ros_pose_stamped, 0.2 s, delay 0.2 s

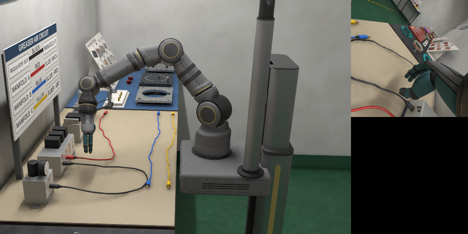R 495 101 928, 5 -1 -100, -7 100 -1, 26, tips 13 20 104, 20 59 106, 6 58 105. Base. Camera 192 1439 1558, 0 -94 -35, -100 -1 3
pose: {position: {x: 0.4946, y: 0.1007, z: 0.9284}, orientation: {x: -0.036, y: 0.999, z: -0.004, w: 0.023}}
gripper: {position: 0.0262}
thumb: {thumb_x: 0.0132, thumb_y: 0.0199, thumb_z: 0.1044}
index: {index_x: 0.0198, index_y: 0.0590, index_z: 0.1056}
middle: {middle_x: 0.0058, middle_y: 0.0585, middle_z: 0.1054}
base: {forward: 0.0000, left: 0.0000, turn_left: 0.000}

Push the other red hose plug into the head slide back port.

pose: {position: {x: 0.4946, y: 0.0996, z: 0.9283}, orientation: {x: -0.036, y: 0.999, z: -0.004, w: 0.022}}
gripper: {position: 0.0260}
thumb: {thumb_x: 0.0131, thumb_y: 0.0201, thumb_z: 0.1044}
index: {index_x: 0.0197, index_y: 0.0589, index_z: 0.1056}
middle: {middle_x: 0.0057, middle_y: 0.0584, middle_z: 0.1055}
base: {forward: 0.0000, left: -0.0660, turn_left: 0.000}
